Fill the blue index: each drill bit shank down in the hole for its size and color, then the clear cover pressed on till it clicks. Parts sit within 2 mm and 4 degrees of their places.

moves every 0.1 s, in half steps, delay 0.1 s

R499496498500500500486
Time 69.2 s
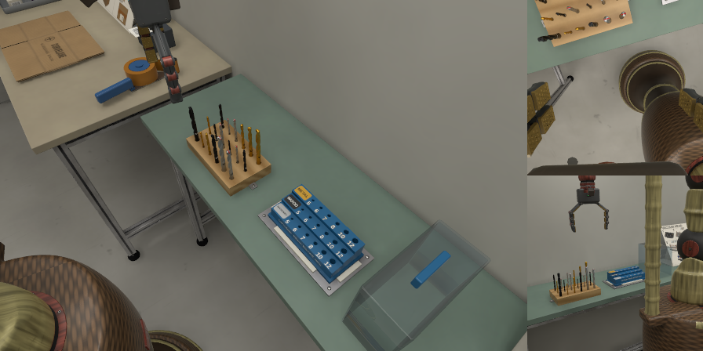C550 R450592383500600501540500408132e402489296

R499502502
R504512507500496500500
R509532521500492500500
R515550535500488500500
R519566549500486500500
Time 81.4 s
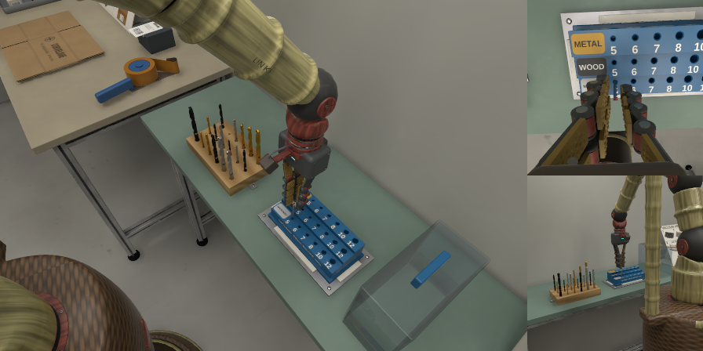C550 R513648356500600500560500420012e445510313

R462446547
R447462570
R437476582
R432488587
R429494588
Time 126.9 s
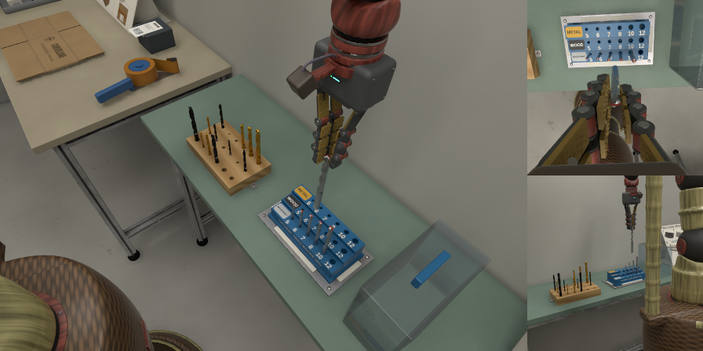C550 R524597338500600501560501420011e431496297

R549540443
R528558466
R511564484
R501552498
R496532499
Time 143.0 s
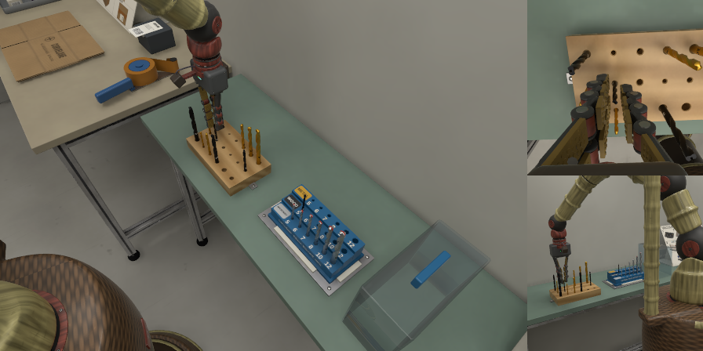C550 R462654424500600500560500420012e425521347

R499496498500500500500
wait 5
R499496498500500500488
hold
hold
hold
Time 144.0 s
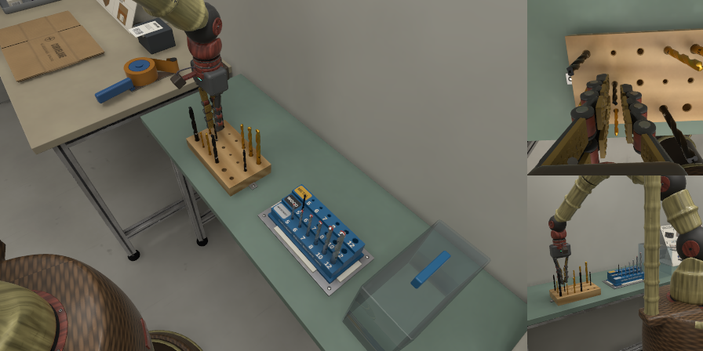C550 R462654424500600500560500420012e425522348

hold
hold
hold
hold
hold
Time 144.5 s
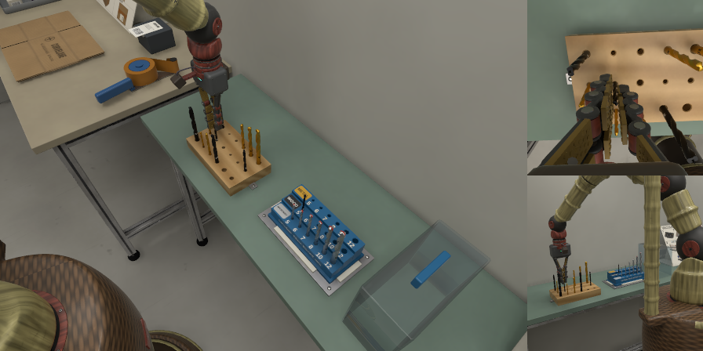C550 R462654424500600500560500420005e425522348

hold
hold
hold
R499480498
R501462498
R501432496
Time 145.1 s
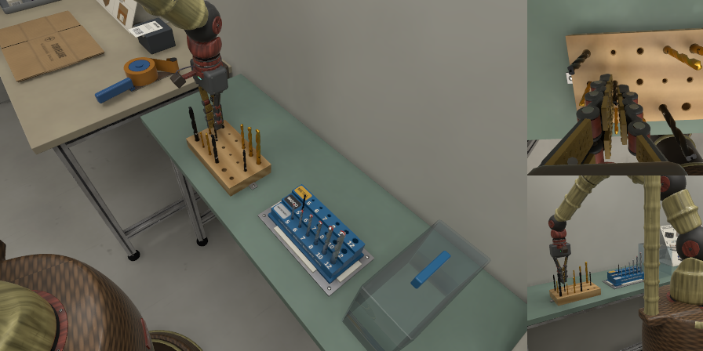C550 R462652424500600500560500420004e425521348

R505416489
R520408472
R538416453
R558430433
R569444420
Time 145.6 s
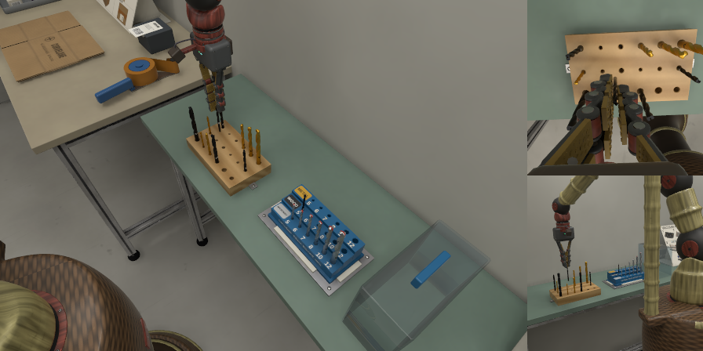C550 R468633418500600501560500420004e423512338

R575458413
R575464413
R575472411
R576474409
R576478407
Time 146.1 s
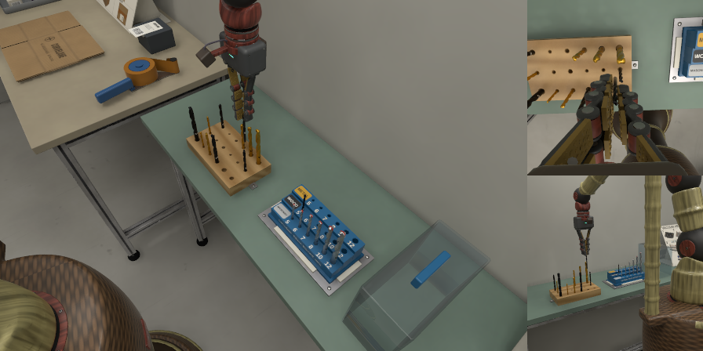C550 R487624396500600501560501420004e428506325

R578478410
R578482410
R578486410
R578492408
R578498410501500498500
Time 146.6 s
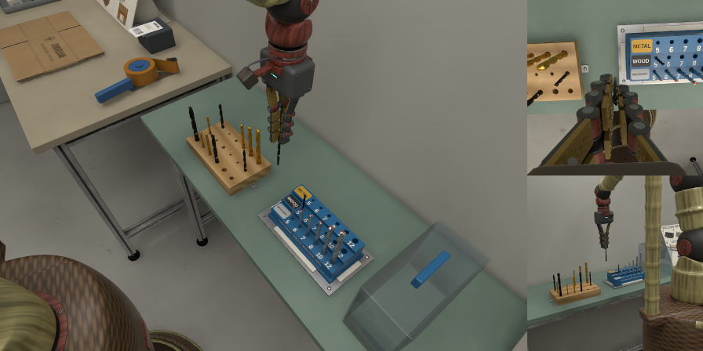C550 R507620374500600500560500420004e433503314

R573514412
R566530423
R545548444
R526556468
R508550486
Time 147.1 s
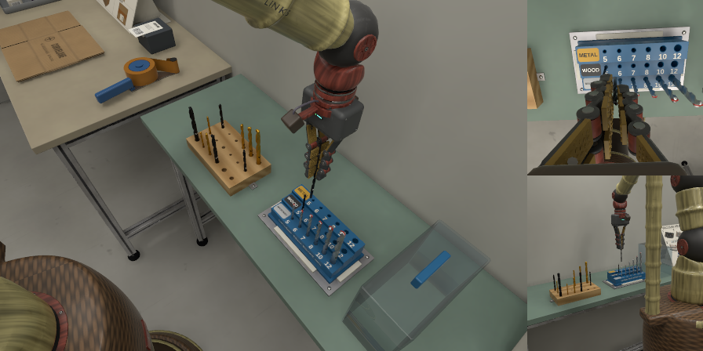C550 R523627356500600501560501420004e442506309

R499534496
R499512498
R497502497
hold
hold
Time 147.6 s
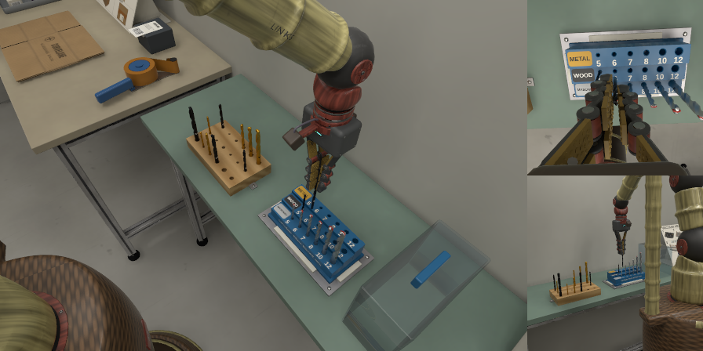C550 R523633355501600500560500420004e445509310

hold
hold
Re516498511
hold
hold
hold
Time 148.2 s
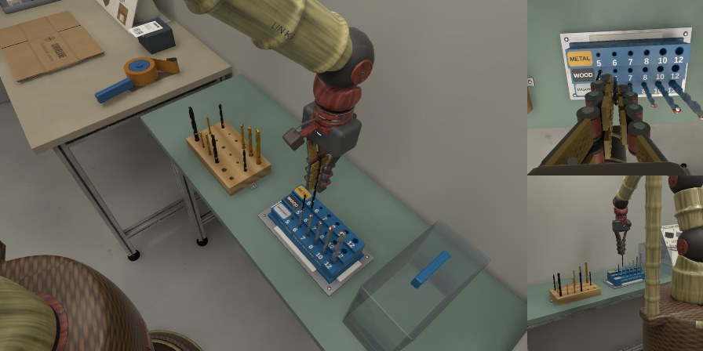C550 R523634355500600500560500420004e446508310

hold
R501510498
R501526498
R501538498
R499538498
R497534495
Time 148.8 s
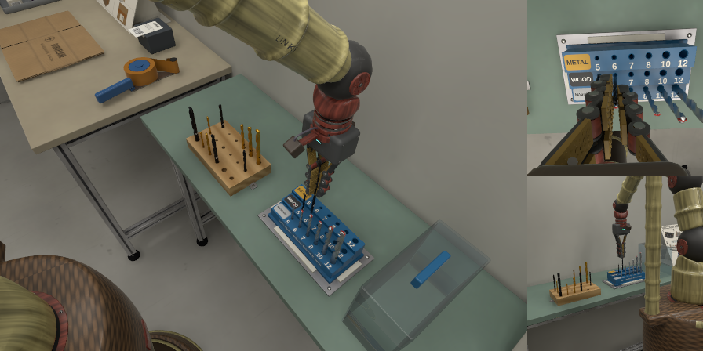C550 R524639355500600500560500420004e448510311

R497528495
R499524498
R499526498
R499522498
R499516498
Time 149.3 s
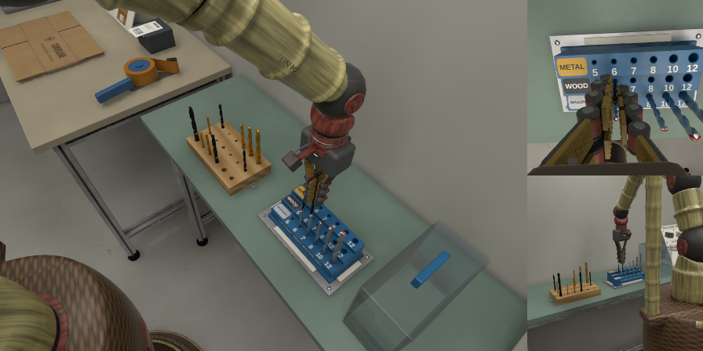C550 R523648355500600500560500420004e451513313

hold
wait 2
R499496498500500500510
R499496498500500500507
hold
hold
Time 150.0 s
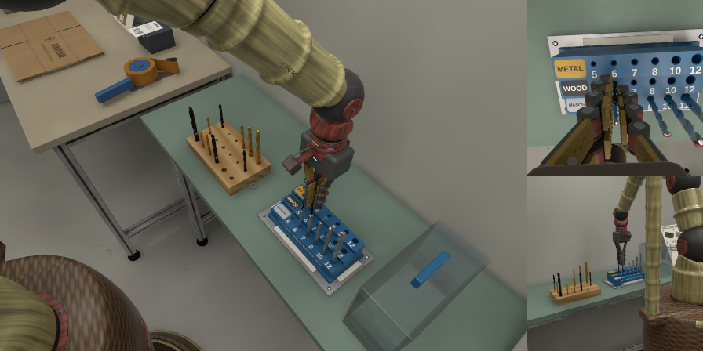C550 R523649355501600500560500420004e452514314

hold
hold
hold
hold
hold
hold
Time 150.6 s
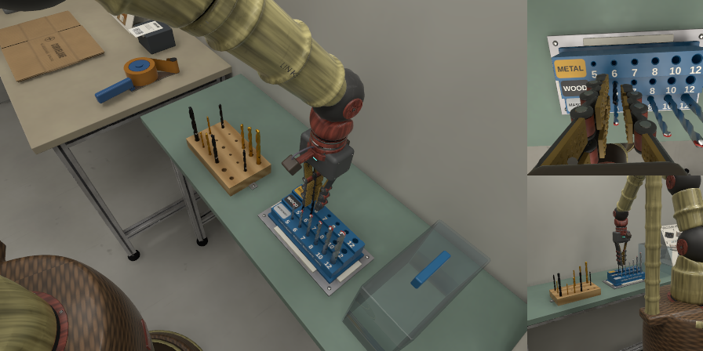C550 R523649355501600500560500420013e452514314

hold
hold
R499484498
R499470498
R499452498
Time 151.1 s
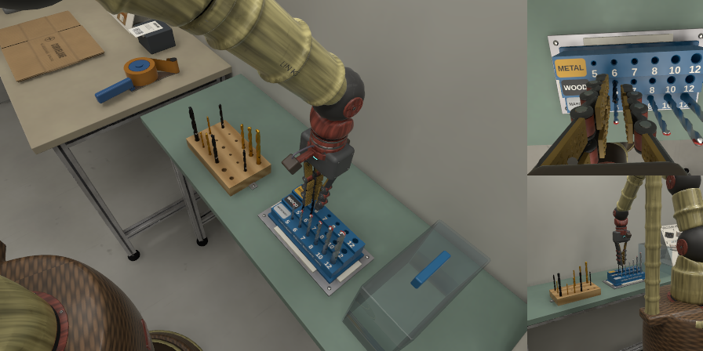C550 R524648355501600500560500420013e451514313

R494444500
R478442519
R460448539
R440458556
R431466568
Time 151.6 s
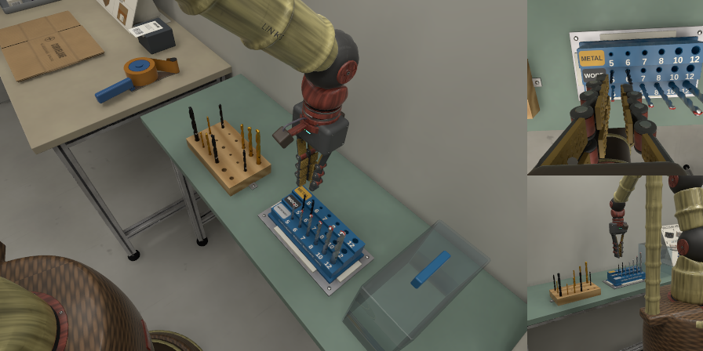C550 R518635360501600500560500420013e444508312

R423474572
R425478574
R425482572
R423486572
R424492572
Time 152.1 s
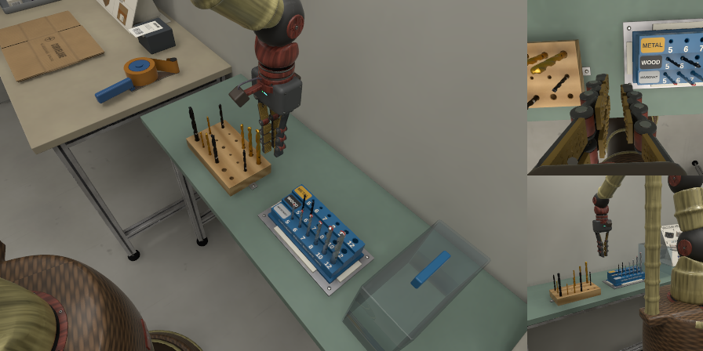C550 R499630380501600500560499420013e434505318

R427498569
R440512558
R455526541
R476548520
R490562506
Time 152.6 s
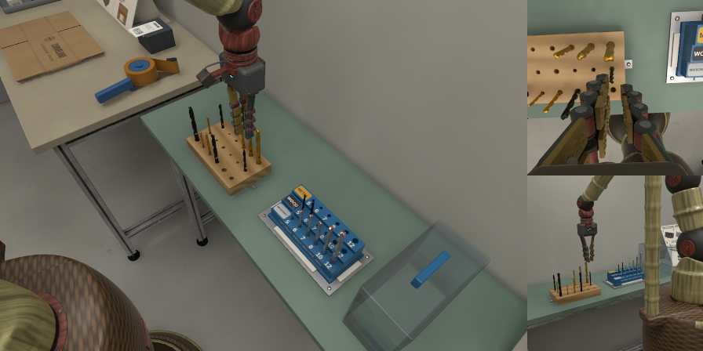C550 R484633395501600500560499420013e429506325

R499568498
R499562496
R499546496
R497528497500500500500
R499510498
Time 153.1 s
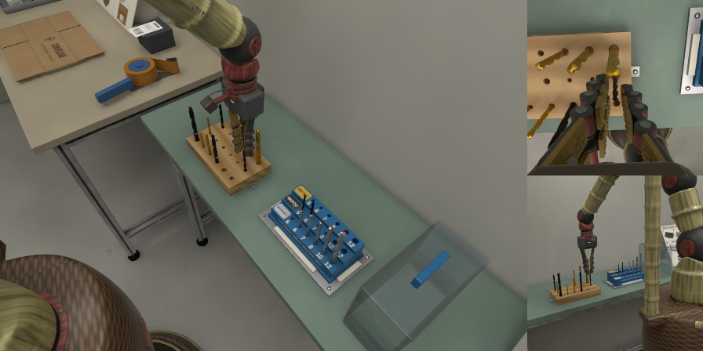C550 R484649395500600500560500420013e433513331

hold
hold
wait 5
R499496498500500500487
Re508498509
hold
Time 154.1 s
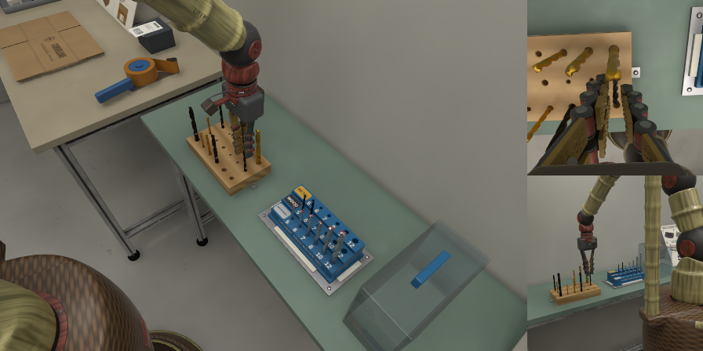C550 R484650395500600500560500420013e433513332

hold
hold
hold
hold
hold
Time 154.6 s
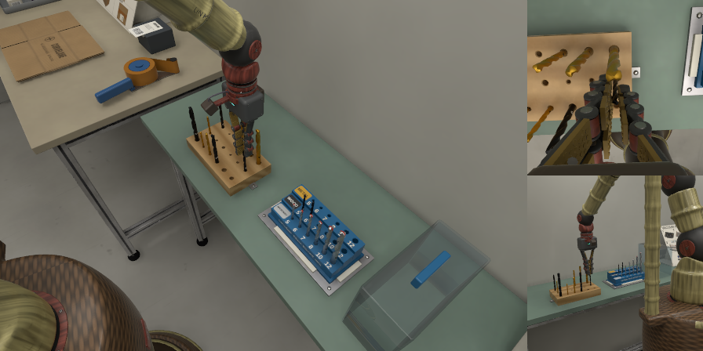C550 R484650395500600500560500420006e434513332

hold
hold
hold
hold
R499482498
R499462498
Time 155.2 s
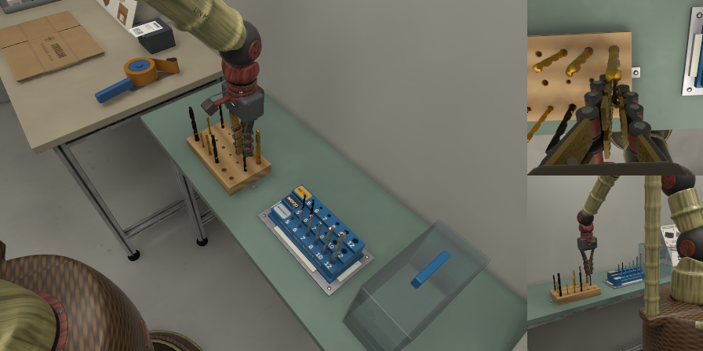C550 R484650395500600500560500420005e434513332

R499430498
R502410494
R513406485
R525416470
R548430447
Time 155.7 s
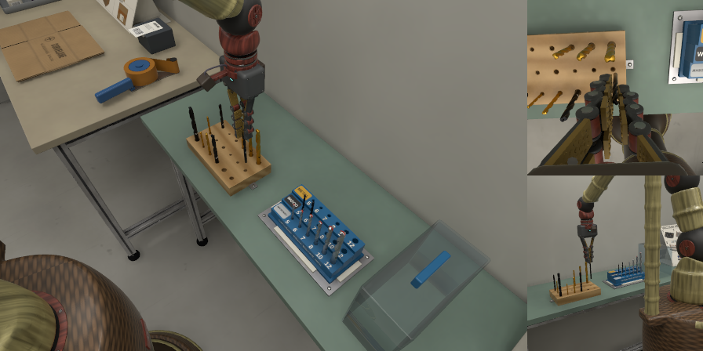C550 R485632394500600500560500420005e429506326

R566440429
R575454417500500500500
R578462414
R578470414
R578474414
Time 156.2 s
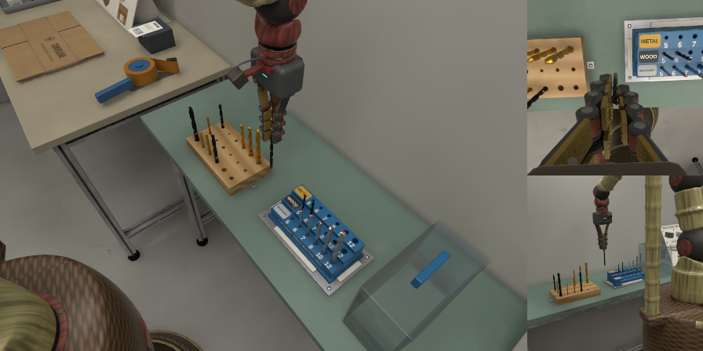C550 R503620375500600501560501420005e432502315

R581476413
R579478412
R572492421
R561514432
R543540452
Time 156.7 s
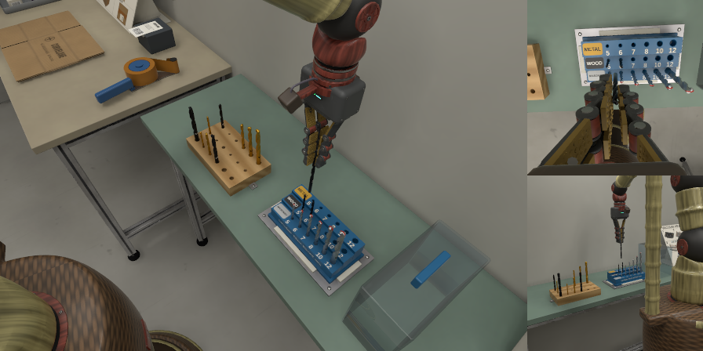C550 R522616355500600501560501420005e439502307

R525556470
R510550486501500498500
R500534494
R497514497
hold
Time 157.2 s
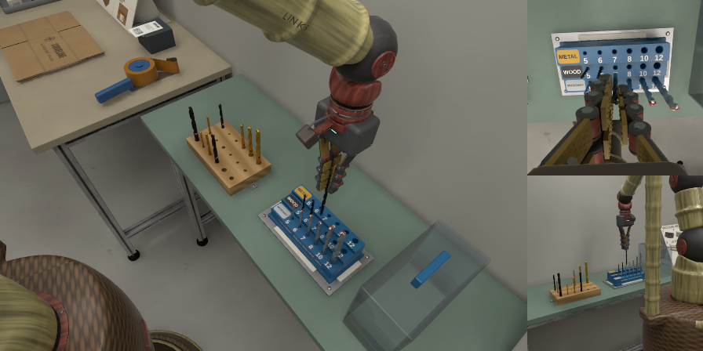C550 R527628349500600500560500420005e445506307

hold
hold
hold
hold
R499514496
R499532496
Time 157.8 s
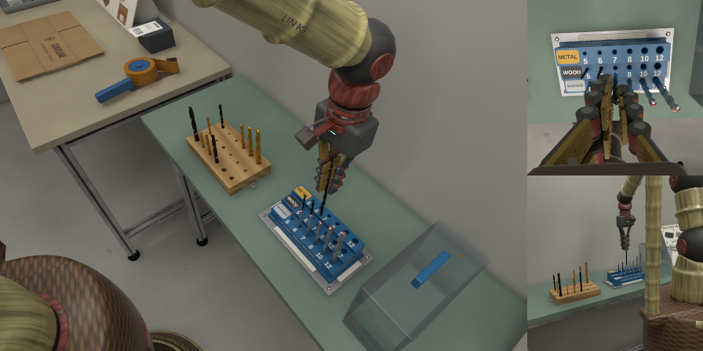C550 R527628349500600500560500420005e446506307

R499548498
R501546498
R497540497
R497528497
R497524497
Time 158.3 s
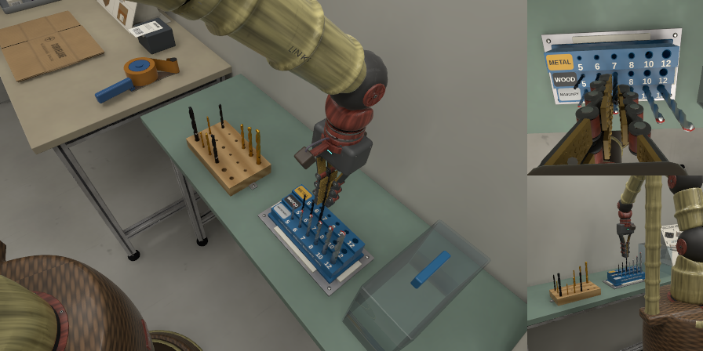C550 R527639349500600500560500420005e450510309

R499526498
R499524498
R499516498
hold
hold
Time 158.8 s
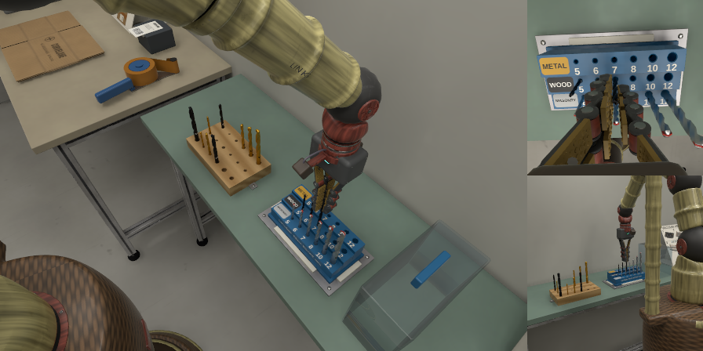C550 R527645350500600500560500420005e452513310

R499500496500500500510
R499500496500500500508
hold
R499500498
hold
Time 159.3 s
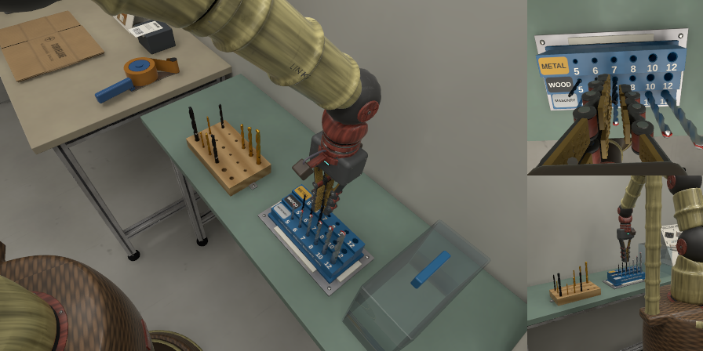C550 R527646349500600500560500420013e452513310

hold
hold
hold
hold
R499482498
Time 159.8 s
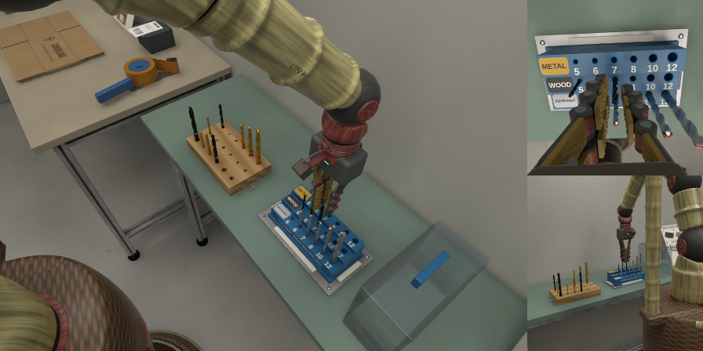C550 R527645349500600500560500420014e452513310

R499466498
R498446499
R492438506
R477436529
R460444553
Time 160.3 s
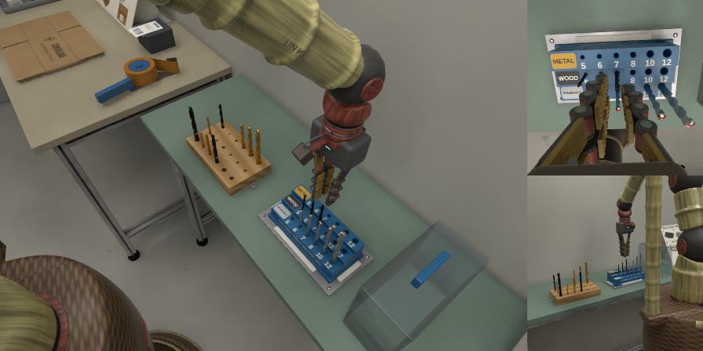C550 R526635351501600501560500420014e448509309

R446458574
R439468583
R436478588
R436482588
R436486588
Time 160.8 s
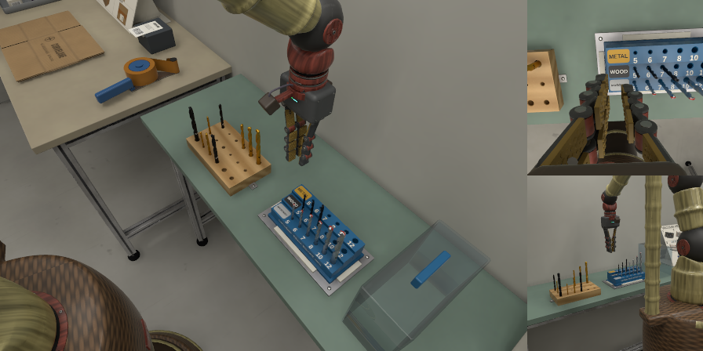C550 R512627371501600500560499420014e440506314

R436488588
R433492589
R433494589
R435494590
R435496590
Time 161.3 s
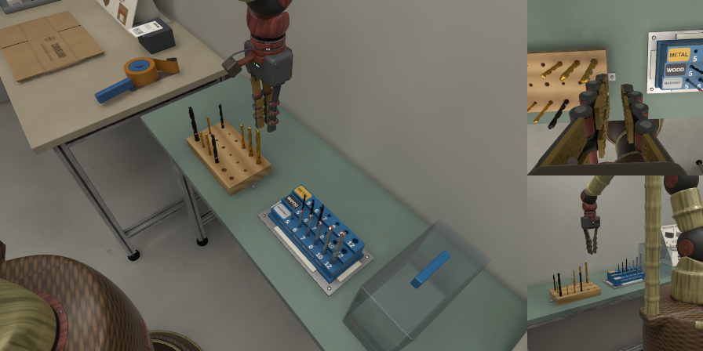C550 R496625395501600500560499420014e433507324

R435498590
R434502587
R436506588
R436512588
R436520586
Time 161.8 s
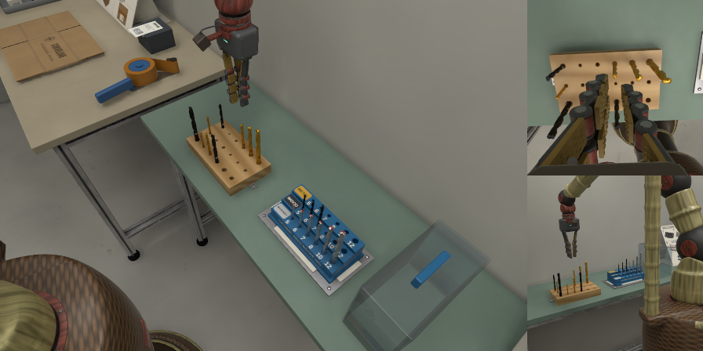C550 R479626418501600500560500420014e429511336

R439530583
R447548570
R458562554
R475570530
R488566511502500501500
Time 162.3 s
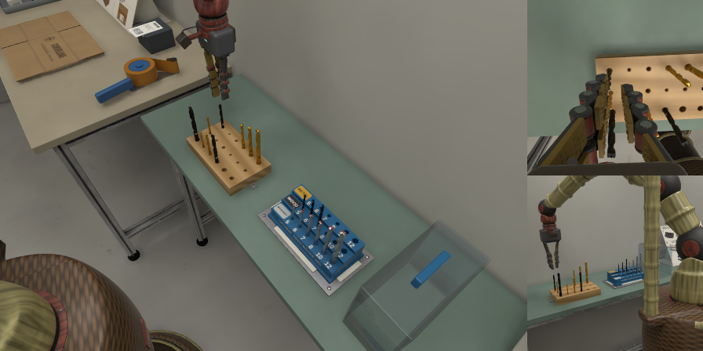C550 R466638437500600500560500420014e426521350

R497550497
R499530496
hold
hold
hold
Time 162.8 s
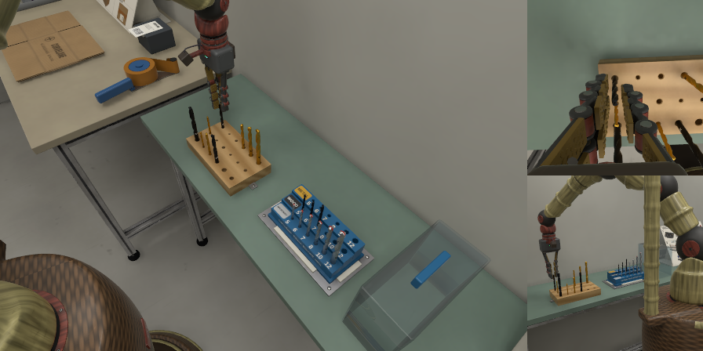C550 R466648438500600500560500420014e427526354

hold
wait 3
R499498498500500500486
hold
hold
hold
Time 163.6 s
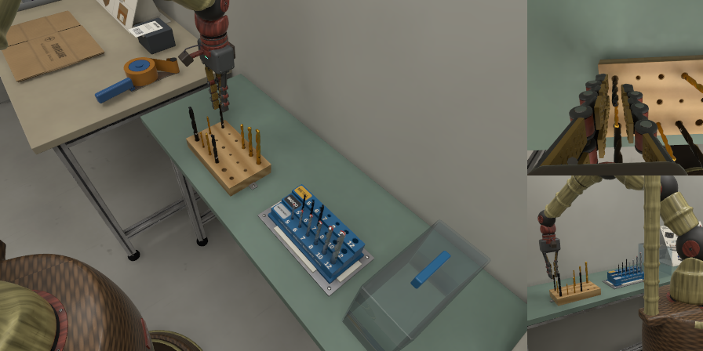C550 R466648438500600500560500420014e427526354

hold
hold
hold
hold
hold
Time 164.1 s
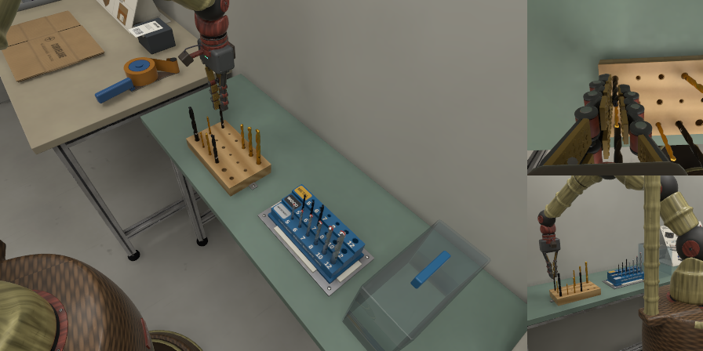C550 R466648438500600500560500420007e427526354

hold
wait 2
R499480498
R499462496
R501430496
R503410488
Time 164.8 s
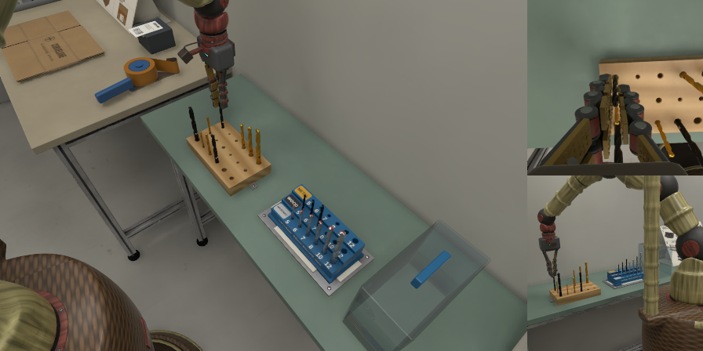C550 R466645438500600500560500420006e426525353

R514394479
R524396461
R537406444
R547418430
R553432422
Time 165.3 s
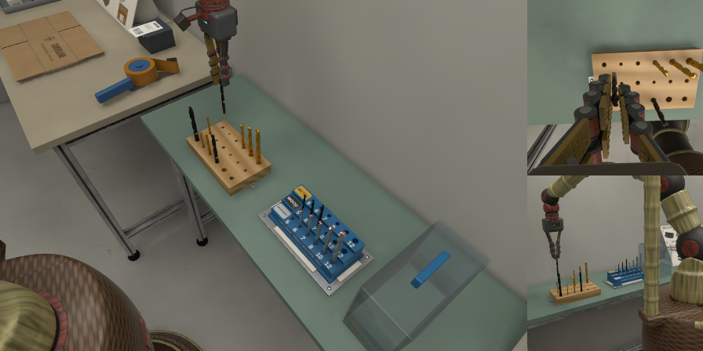C550 R470622431500600501560501420007e425514343

R558442414
R561452411
R562460407
R564468406
R565472404
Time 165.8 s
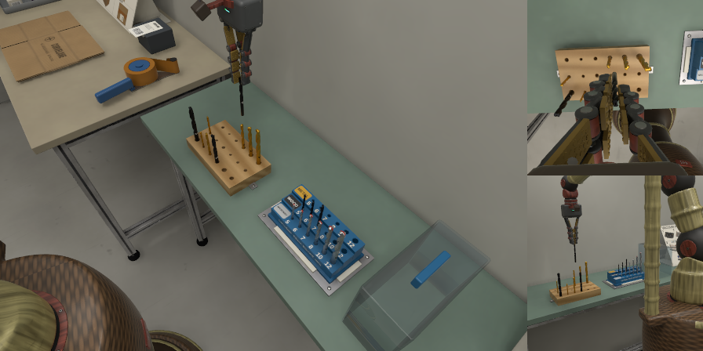C550 R485608410500600501560501420006e427505328

R565476404
R565478404
R565482404
R565484404
R565488404
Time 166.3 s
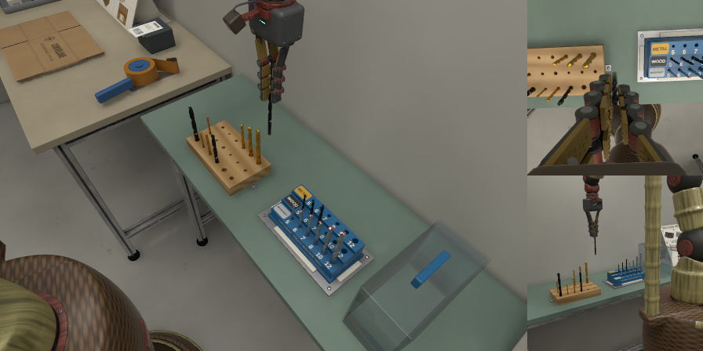C550 R502603387500600501560501420006e430501316

R565490402
R565498402
R565506404
R564518406
R561532409
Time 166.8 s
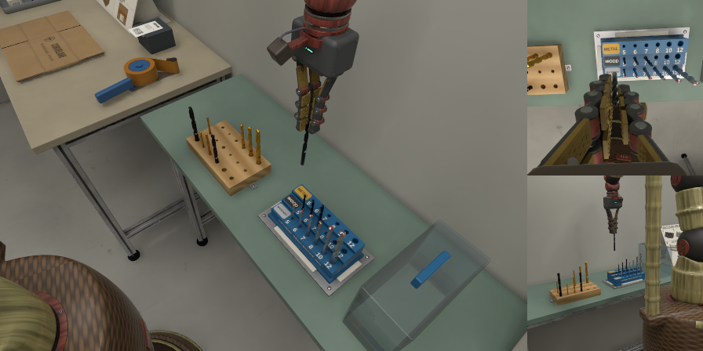C550 R518602363500600501560501420006e435500307

R552552419
R541568435
R525574457
R512570479501500498500
R502550492
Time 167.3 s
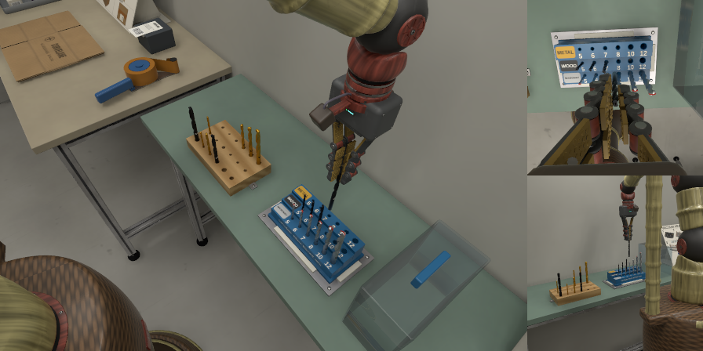C550 R531616345500600500560500420006e444504304

R497532497
hold
R497502497
hold
hold
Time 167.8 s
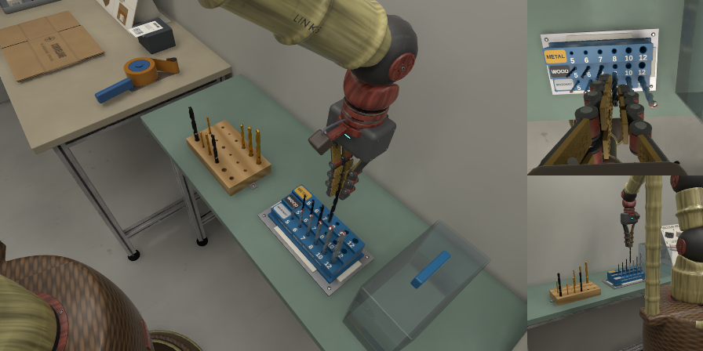C550 R531624344501600500560500420006e446506304

hold
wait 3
R499510498
R501524498
R499538498
R501540498
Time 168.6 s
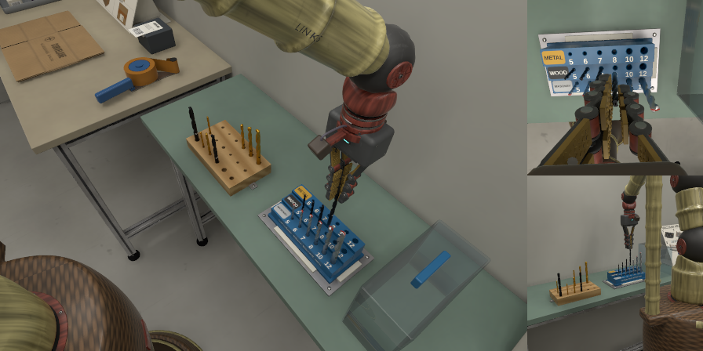C550 R532628344500600500560500420006e447507305

R499536498
R497530497
R497524497
R497524497
R501526498
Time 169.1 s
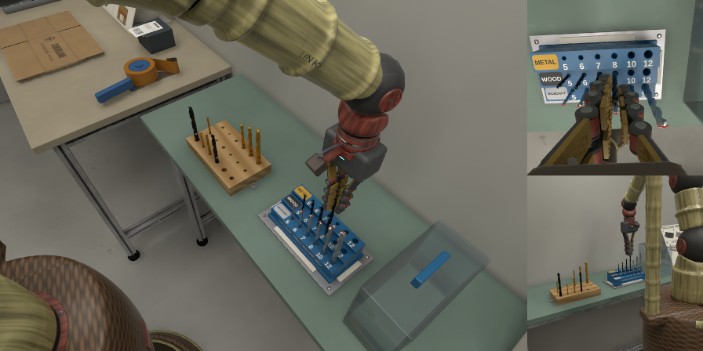C550 R532637344500600500560500420006e451511306

R499530498
R499522498
R499512498
R499504498
hold
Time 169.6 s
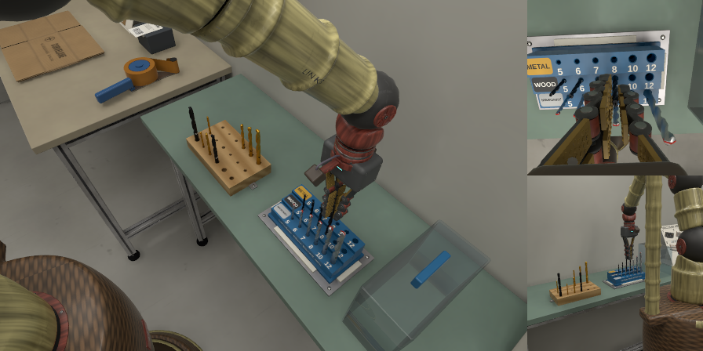C550 R532643344500600500560500420006e453513308

hold
R499498498500500500510
R499498498500500500509
hold
hold
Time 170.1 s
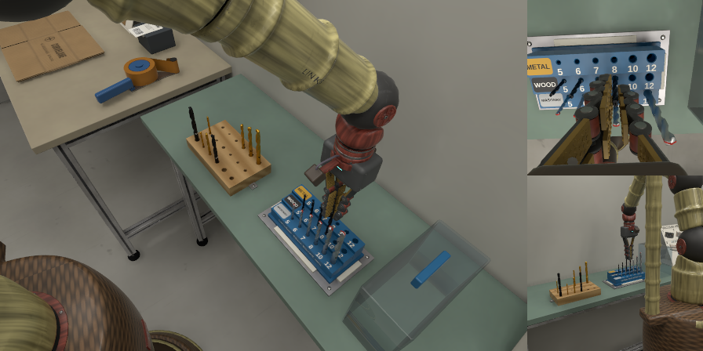C550 R532643344500600500560500420006e453513308

hold
hold
hold
hold
hold
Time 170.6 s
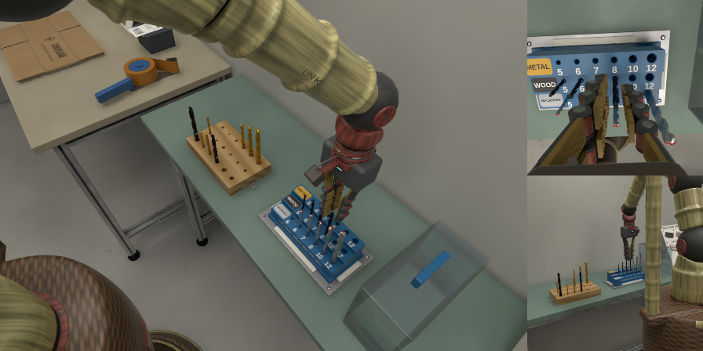C550 R532643344500600500560500420015e453513308

hold
R499482496
R499466498
R498448499
R490440506
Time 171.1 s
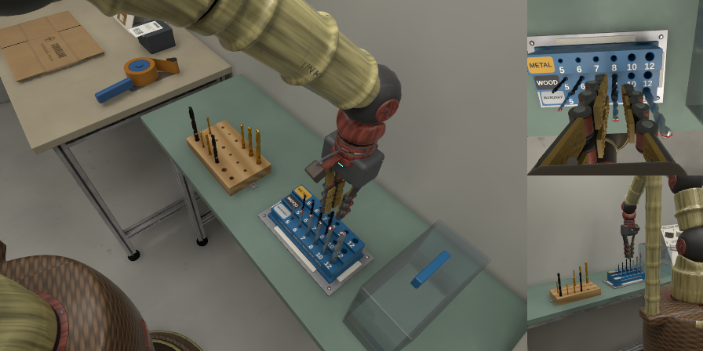C550 R532640344501600500560500420015e452512307

R471444523
R446456543
R424468562
R413474571
R410482574
